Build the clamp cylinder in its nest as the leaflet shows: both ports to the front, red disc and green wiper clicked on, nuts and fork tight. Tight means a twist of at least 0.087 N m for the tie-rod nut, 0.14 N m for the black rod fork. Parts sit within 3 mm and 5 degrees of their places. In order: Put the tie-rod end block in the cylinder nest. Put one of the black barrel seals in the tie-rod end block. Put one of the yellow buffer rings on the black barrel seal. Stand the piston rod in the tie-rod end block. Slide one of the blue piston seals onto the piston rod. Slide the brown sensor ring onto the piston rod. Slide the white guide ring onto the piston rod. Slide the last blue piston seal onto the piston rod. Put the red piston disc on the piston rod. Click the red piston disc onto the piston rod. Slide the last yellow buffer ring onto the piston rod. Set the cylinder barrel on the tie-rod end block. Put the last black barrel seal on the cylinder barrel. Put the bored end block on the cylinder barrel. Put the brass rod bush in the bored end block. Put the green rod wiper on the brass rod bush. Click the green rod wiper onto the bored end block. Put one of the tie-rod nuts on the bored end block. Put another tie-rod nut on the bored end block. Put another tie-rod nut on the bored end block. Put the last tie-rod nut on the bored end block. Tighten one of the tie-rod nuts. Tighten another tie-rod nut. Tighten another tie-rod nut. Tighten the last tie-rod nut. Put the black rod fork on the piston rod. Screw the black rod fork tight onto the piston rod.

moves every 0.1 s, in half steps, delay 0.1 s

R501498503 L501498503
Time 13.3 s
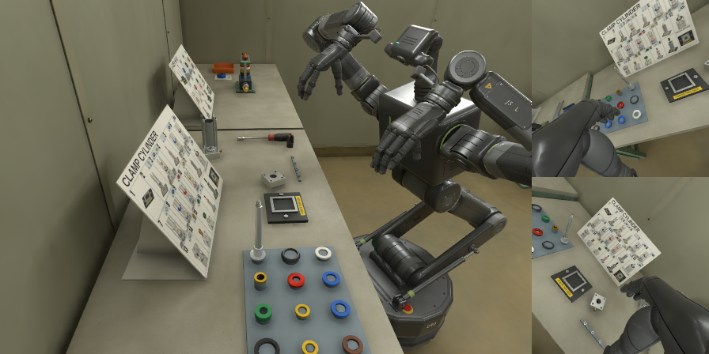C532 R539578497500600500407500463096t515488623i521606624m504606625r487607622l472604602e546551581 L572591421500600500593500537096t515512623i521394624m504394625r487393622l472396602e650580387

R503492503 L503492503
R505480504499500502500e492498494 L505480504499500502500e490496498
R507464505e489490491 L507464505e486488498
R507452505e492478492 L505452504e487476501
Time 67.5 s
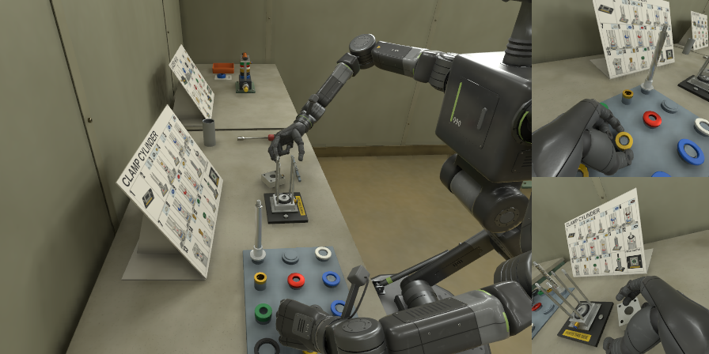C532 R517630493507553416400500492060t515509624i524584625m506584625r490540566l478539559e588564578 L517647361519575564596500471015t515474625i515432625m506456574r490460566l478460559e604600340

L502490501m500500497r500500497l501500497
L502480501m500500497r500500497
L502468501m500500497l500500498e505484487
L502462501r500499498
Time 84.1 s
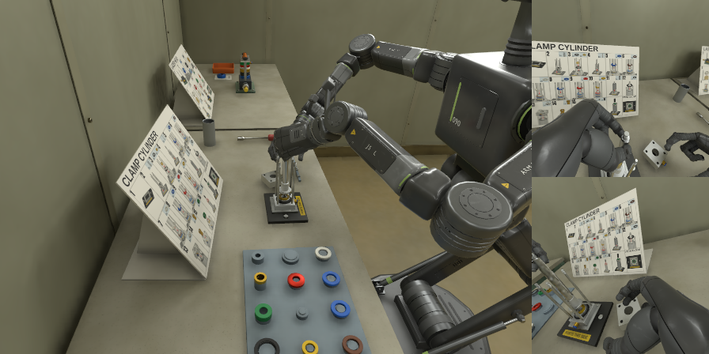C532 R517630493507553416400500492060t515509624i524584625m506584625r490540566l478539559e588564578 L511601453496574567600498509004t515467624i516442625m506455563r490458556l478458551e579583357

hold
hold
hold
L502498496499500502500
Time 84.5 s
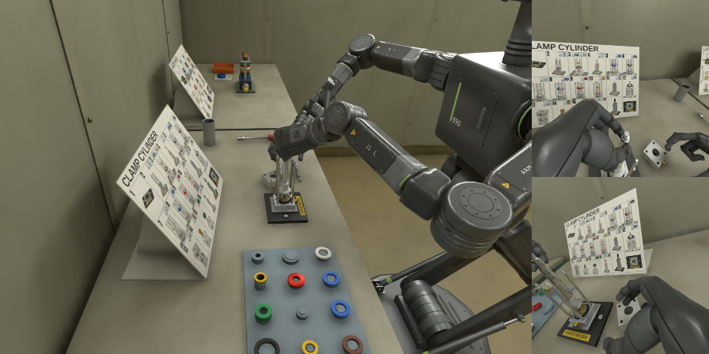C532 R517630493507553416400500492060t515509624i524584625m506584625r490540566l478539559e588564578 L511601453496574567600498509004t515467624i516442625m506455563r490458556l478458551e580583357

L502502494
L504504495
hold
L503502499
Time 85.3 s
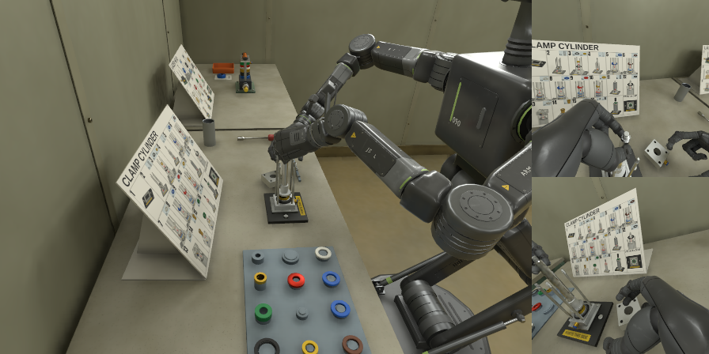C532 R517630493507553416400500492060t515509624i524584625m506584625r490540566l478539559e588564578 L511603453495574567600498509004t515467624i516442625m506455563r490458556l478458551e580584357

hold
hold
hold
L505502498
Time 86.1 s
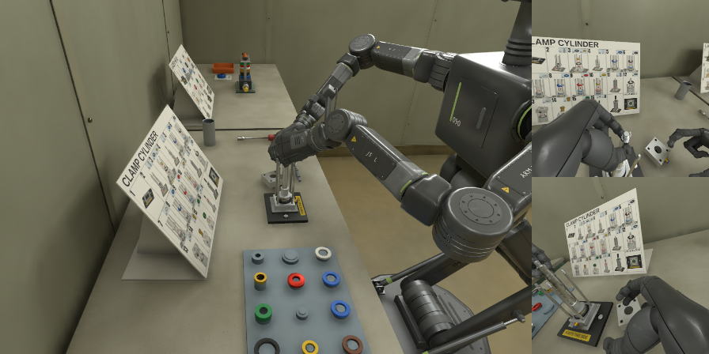C532 R517630493507553416400500492060t515509624i524584625m506584625r490540566l478539559e588564578 L512605453495574567600498509005t515468624i516442626m506455563r490457556l478458551e581586357

Lt501502500i500498500
Lt501502500i500498500
Lt500505500i499493500m500500502r500500501l500501501
Lt500510500i499488500m500499504r500502503
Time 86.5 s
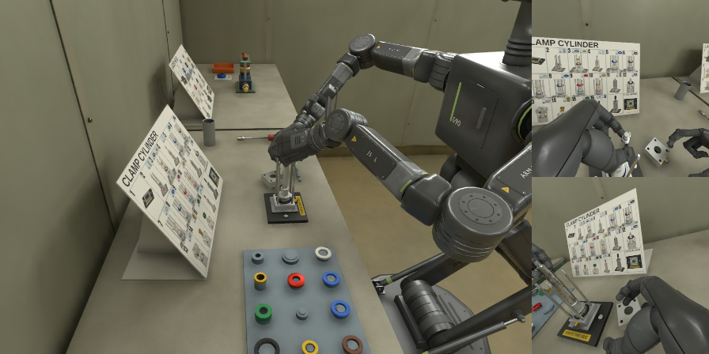C532 R517630493507553416400500492060t515509624i524584625m506584625r490540566l478539559e588564578 L512605453495574567600498509008t516470624i516440626m506455563r490458556l478458551e580586357

Lt499510500i499488500m500501505r500501506l501502505
Lt500507500m500502507l501501504
Lm500501505r500500503l501502504
Lm500500505r500500502l501502503
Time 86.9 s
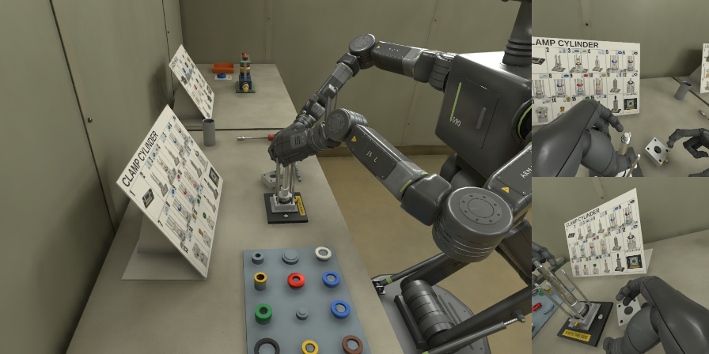C532 R517630493507553416400500492060t515509624i524584625m506584625r490540566l478539559e588564578 L512605453495574567600498509024t515480624i515427626m507456568r490459561l479460555e580585357

Lm500501503r500500502l500501503
Lm500501503r500500502l500500502
Lr500500502
Lr500500502l500499501
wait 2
L505490463
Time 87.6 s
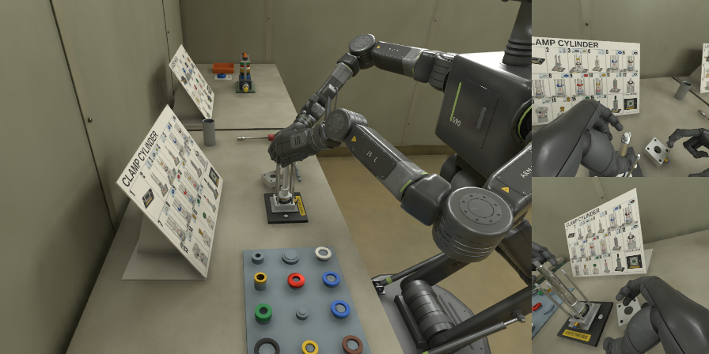C532 R517630493507553416400500492060t515509624i524584625m506584625r490540566l478539559e588564578 L512605453495574567600498509025t515481624i515426626m507457574r490459565l479461559e580586357

L508484430500498500500i500499500
L514488402500492500500
L524500399500484500500e558494431
L532520405500472500500e563504438
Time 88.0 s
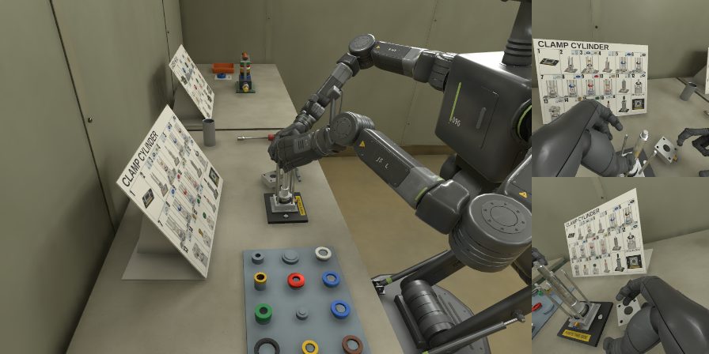C532 R517630493507553416400500492060t515509624i524584625m506584625r490540566l478539559e588564578 L513603441494574567599499511025t515481624i515425626m507457574r490459566l478461559e586584349

L536536415500464500500t500501500i500499500e564516447
L537544422500462500500e559518458
L539546425500462500500t500502500i500498500
L539544425499460502500
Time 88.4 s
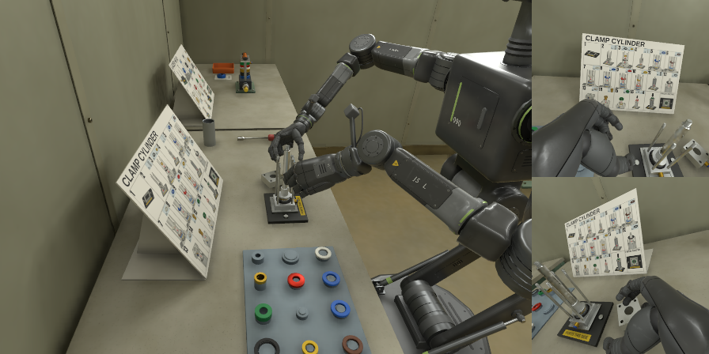C532 R517630493507553416400500492060t515509624i524584625m506584625r490540566l478539559e588564578 L519610423479574563594499533026t515482624i515425626m507457574r490459566l478461559e599586337

L539544423499460502500
L539544425500460500500t500501500
L539546425500460500500t500502500i500499500
L538546427498460499500
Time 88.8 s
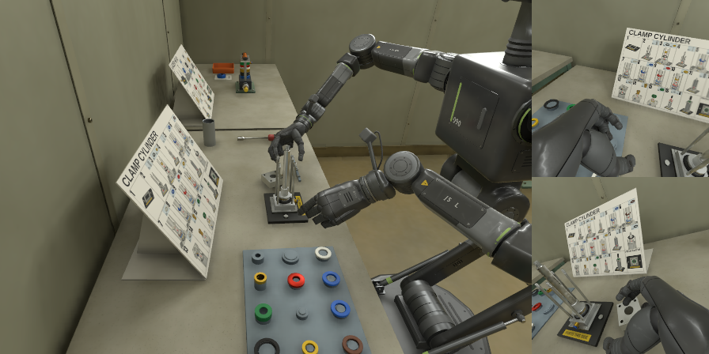C532 R517630493507553416400500492060t515509624i524584625m506584625r490540566l478539559e588564578 L526619407462574555582499558028t515483624i515423626m507457574r490459566l478461559e611590331

L536546426498460499500i500498500e539504486
L536546426500460500500t500501500
L535548428499462502500t500501500
L529560443499470502500
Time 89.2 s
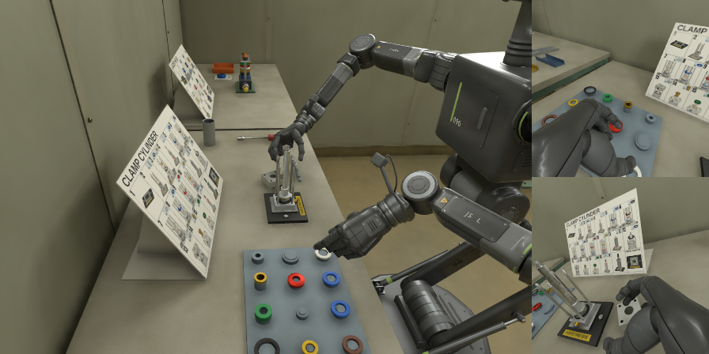C532 R517630493507553416400500492060t515509624i524584625m506584625r490540566l478539559e588564578 L533629392448574542562499578031t515485624i515422626m507457574r490459566l478461559e620592328

L520564463500478500500
L510546481
hold
hold
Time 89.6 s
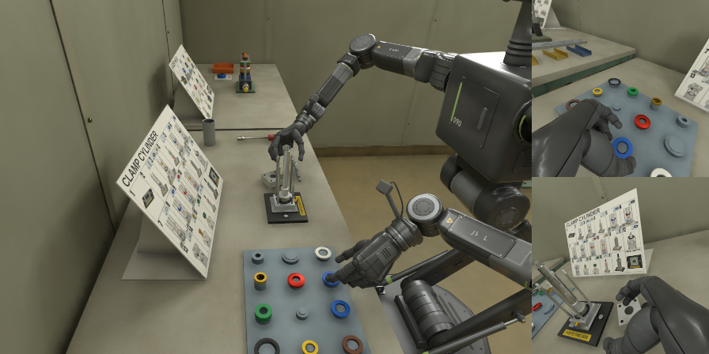C532 R517630493507553416400500492060t515509624i524584625m506584625r490540566l478539559e588564578 L537640383441574533549500587031t515485624i515421626m507457574r490459566l478461559e625595328

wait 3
L500500500
L499500502
hold
hold
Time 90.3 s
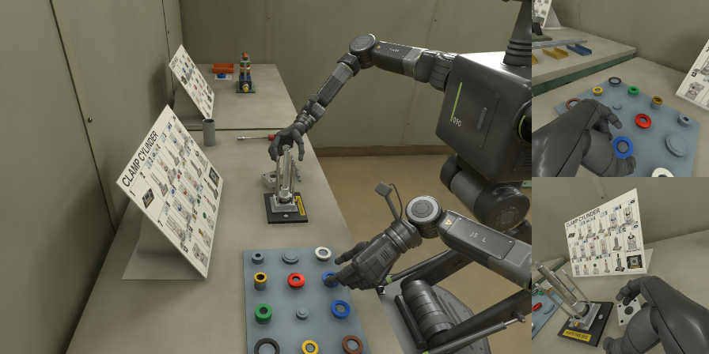C532 R517630493507553416400500492060t515509624i524584625m506584625r490540566l478539559e588564578 L537641383442574533549500587031t515485624i515421626m507457574r490459566l478461559e625595328

hold
L500514500
L498528499498500499500
L500532500
L501522498
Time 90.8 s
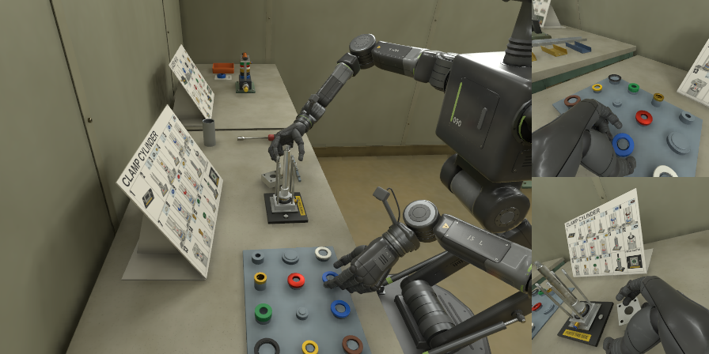C532 R517630493507553416400500492060t515509624i524584625m506584625r490540566l478539559e588564578 L537644383442575532549500587031t515485624i515421626m507457574r490459566l478461559e625597329

Le497500501
L502502501
L500498500
Lt500497500i500504500
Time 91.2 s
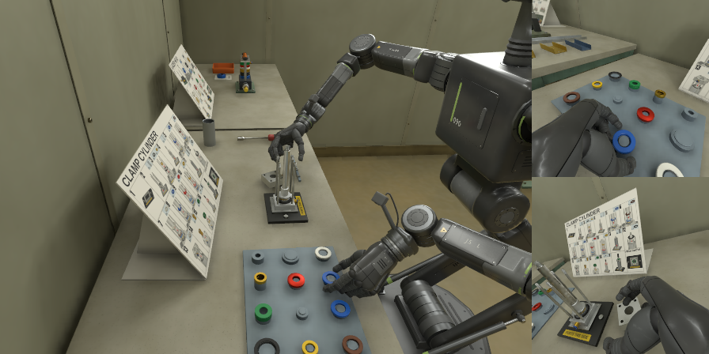C532 R517630493507553416400500492060t515509624i524584625m506584625r490540566l478539559e588564578 L537647383442575532549500587031t515485624i515421626m507457574r490459566l478461559e624598329

Lt500495500i500506500
Lt500495500i500506500
Lt500495500
Li500505499
Lt500496499i500506499m500500498r500500498l500500498
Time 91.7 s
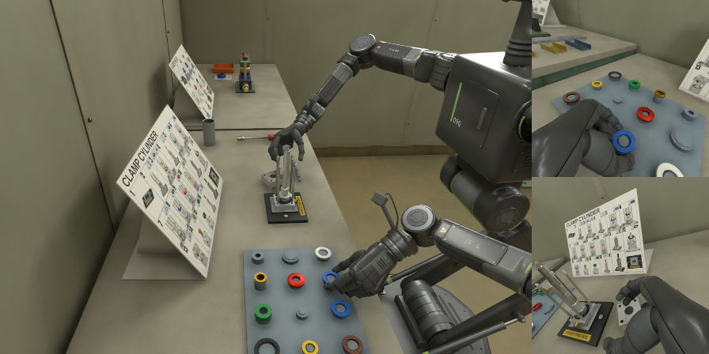C532 R517630493507553416400500492060t515509624i524584625m506584625r490540566l478539559e588564578 L537647383442575532549500587024t515481625i515427626m507457574r490459566l478461559e624598329

Lt500496499i500507499m500500497r500500497
L502490501m500500497l501500497
L502482501i501504499m500500497r500500497l501499498
L501468498t500497500
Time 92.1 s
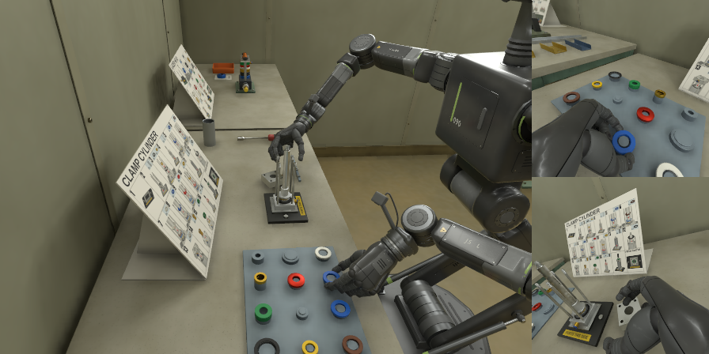C532 R517630493507553416400500492060t515509624i524584625m506584625r490540566l478539559e588564578 L537646383442575532549500587022t515480624i515430625m507457571r490459563l478461557e624598329

L501462498i501502500
L501472498t500496500i500503500
L502488501t500495499
Lt500497499
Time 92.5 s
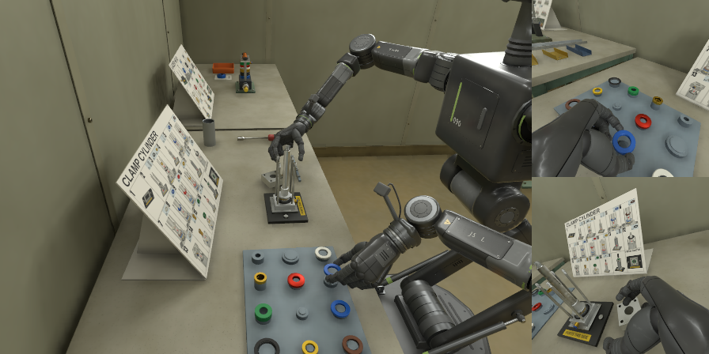C532 R517630493507553416400500492060t515509624i524584625m506584625r490540566l478539559e588564578 L537640383442575532549500587022t515480625i515429626m507457569r490459561l479460556e624595328

Li500503499
Lt500498500r500500501
L496484516500504500500t500499500i500502499m500500501l500501501
L486458544500514500500t501496500i501503500
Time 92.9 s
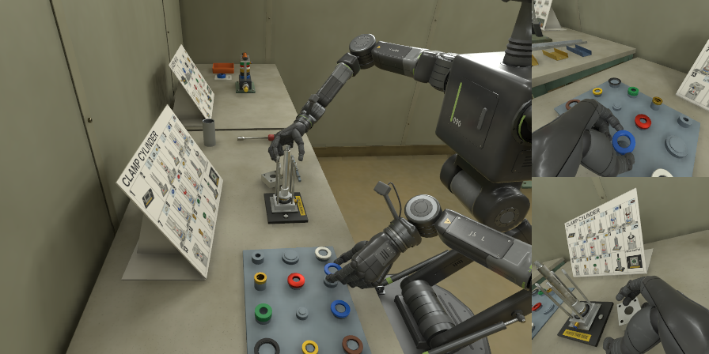C532 R517630493507553416400500492060t515509624i524584625m506584625r490540566l478539559e588564578 L537640383442575532549500587022t515480624i515429625m507457569r490459562l479460556e624595328

L476438566500522500500t501495500i501504500e458494512
L473430573500526500500m500499499r500500499l500500499e450490516
L473430573500526500500l500499499e448490519
L475430574502526501500t500497499i500504499e448492521
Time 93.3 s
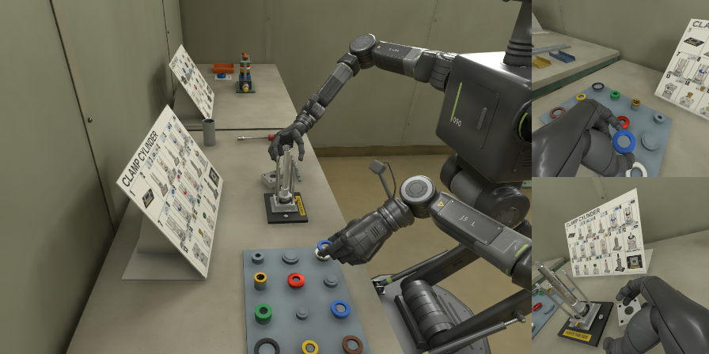C532 R517630493507553416400500492060t515509624i524584625m506584625r490540566l478539559e588564578 L532630394446575539559500581022t515480625i515429626m507457570r490459562l479461556e617595330

L475430574502526501500t500498499i500503499
L475430574500528500500m500500501r500500501l500500501
L473430573500526500500t500498500i500502500m500500502
L473428573500526500500t500495500i500503500
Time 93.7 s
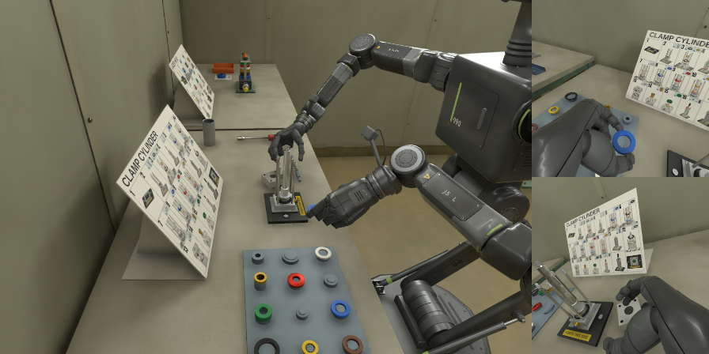C532 R517630493507553416400500492060t515509624i524584625m506584625r490540566l478539559e588564578 L527616410455575549573500568023t515481624i515429625m507456569r490459562l478460556e606593336

L475430574502526501500i500504500m499500500e441474536
L475432574502526501500m500500499r499499499l501500499
L473436578502526501500t500497499
L472440581500528500500i501503499
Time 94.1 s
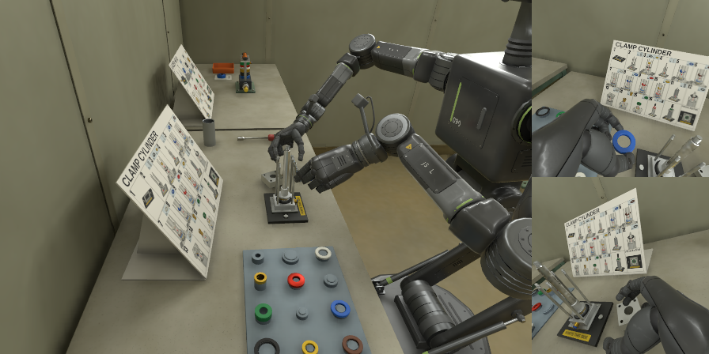C532 R517630493507553416400500492060t515509624i524584625m506584625r490540566l478539559e588564578 L522603425464575556584500554022t515480625i515429626m506456570r490459562l478460556e594588343

L470454585500528500500t500498499m500500501r500500501l500500501
L468468591501528503500t500498500e448482560
L471492583501524503500t500497500i500503500
L476516570502518501500t500495500i500504500
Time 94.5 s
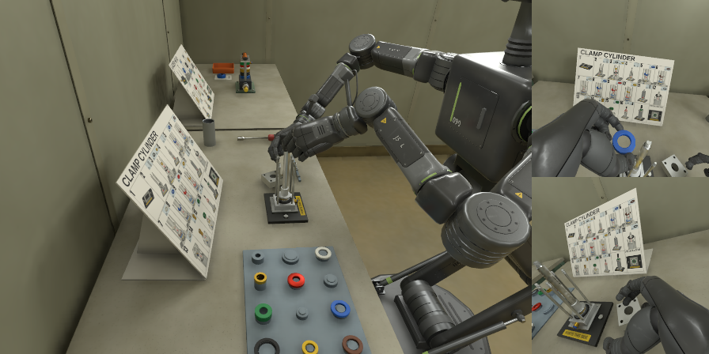C532 R517630493507553416400500492060t515509624i524584625m506584625r490540566l478539559e588564578 L515594443476575562593499537023t515480624i515429625m507456570r490459562l479460556e582585354

L487526545500510500500t500494499m500500499r500500499l501500499
L497518518t500496499
Li500504499
L502498496502500501500t500498500i500503499
